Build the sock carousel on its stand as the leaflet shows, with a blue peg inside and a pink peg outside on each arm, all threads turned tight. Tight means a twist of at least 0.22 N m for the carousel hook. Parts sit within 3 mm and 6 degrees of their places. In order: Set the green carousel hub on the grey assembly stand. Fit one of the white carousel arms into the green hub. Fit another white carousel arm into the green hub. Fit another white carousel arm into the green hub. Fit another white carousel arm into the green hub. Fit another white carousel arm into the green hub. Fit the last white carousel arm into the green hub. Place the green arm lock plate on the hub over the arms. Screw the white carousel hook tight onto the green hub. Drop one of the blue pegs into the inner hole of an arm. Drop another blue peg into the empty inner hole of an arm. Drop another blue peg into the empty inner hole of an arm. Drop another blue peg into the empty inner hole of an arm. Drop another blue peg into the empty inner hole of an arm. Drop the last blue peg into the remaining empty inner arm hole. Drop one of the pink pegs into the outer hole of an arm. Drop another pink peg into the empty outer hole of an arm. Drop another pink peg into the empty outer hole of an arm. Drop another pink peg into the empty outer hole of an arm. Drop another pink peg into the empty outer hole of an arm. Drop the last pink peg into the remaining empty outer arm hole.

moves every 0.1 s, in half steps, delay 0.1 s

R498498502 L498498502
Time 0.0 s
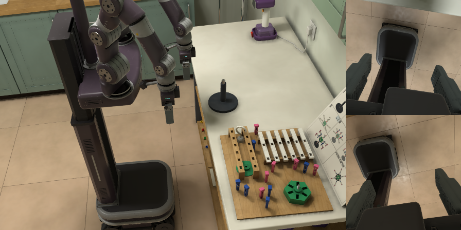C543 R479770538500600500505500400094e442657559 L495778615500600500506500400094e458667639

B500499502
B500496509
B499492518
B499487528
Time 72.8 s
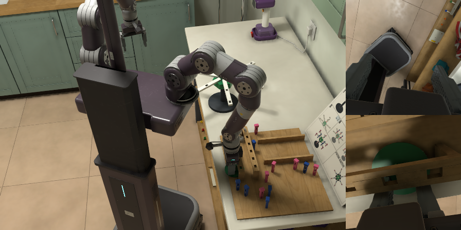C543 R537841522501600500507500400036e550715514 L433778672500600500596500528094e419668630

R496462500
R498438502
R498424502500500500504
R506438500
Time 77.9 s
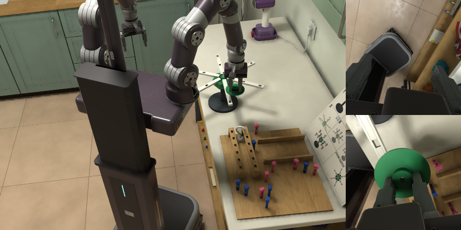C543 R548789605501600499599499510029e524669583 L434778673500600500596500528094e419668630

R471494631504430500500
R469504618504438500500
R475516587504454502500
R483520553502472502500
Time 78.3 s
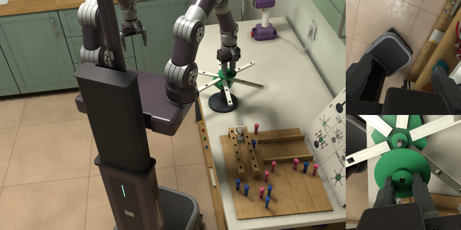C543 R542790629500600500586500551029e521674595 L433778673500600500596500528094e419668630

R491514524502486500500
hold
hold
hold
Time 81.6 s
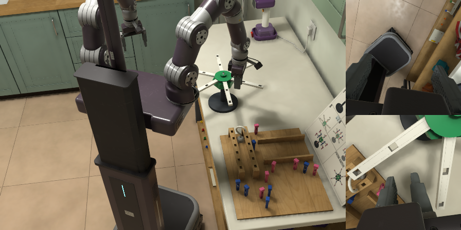C543 R555797600500600501523499597024e534676581 L434778673500600500596500528094e419668630

R503550382498498498500
R492550385498520498500
R486550395498530500500
R485548413498532500500
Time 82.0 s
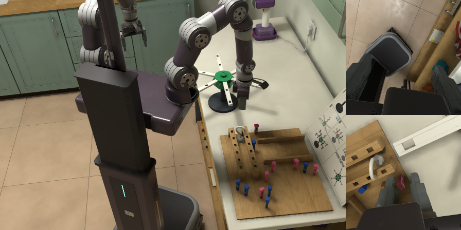C543 R556807576500600501524499597024e544682569 L433778673500600500596500528094e419668630

R487542439500524500500
R490532465500514498500
R493516486
hold
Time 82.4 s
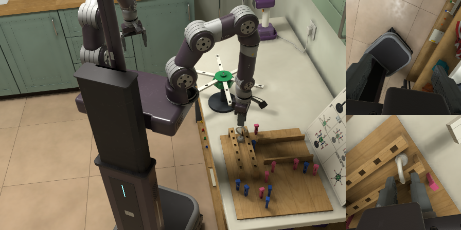C543 R554816565500600500538500593024e549688564 L434778673500600500596500528094e419668630

hold
hold
R498512498
R498526498
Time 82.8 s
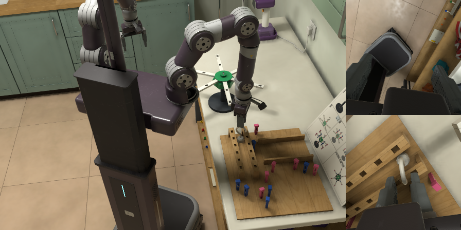C543 R554816565501600500538500593024e550689564 L433778673500600500596500528094e419668630

R498538500
R498540500
R498532498
R498522498
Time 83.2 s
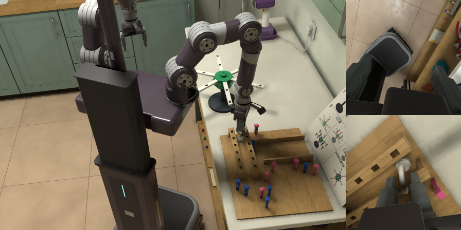C543 R554824565500600500538500592024e554697565 L434778673500600500596500528094e419668630

hold
hold
R498498500
R498500500500500500476
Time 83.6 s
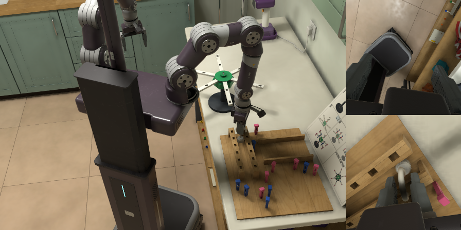C543 R554826565500600500538500592024e554699565 L433778673500600500596500528094e419668630

hold
R498498498
hold
hold
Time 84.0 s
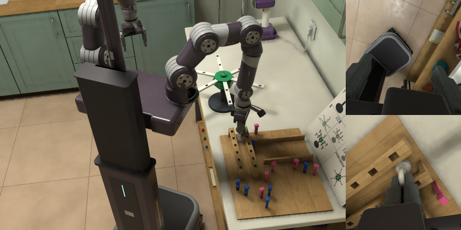C543 R554826565500600500538500592007e554698565 L433778673500600500596500528094e419668630

hold
R492488498
R488476499
R488468499
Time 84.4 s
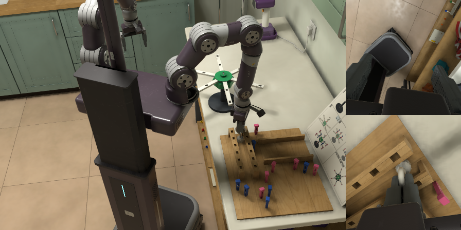C543 R553824565500600500538500592007e553696565 L434778673500600500596500528094e419668630

R492464498
R494464498
R496464498
R498468500
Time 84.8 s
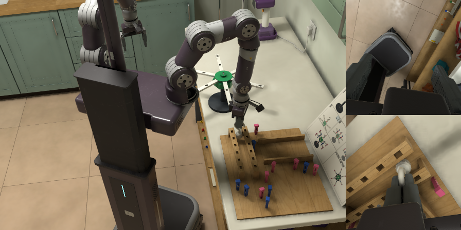C543 R552816565500600500538500593007e549689564 L433778673500600500596500528094e419668630

R500468500
R498464502500498500500
R500452508500496500500
R506436532500486500500
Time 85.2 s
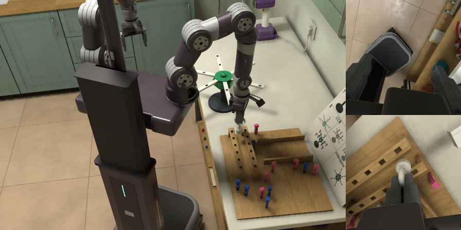C543 R552807567501600500536500593007e544681564 L434778673500600500596500528094e419668630

R511422559500474502500
R513416583500464502500
R510420599502458500500
R504430610502452500500
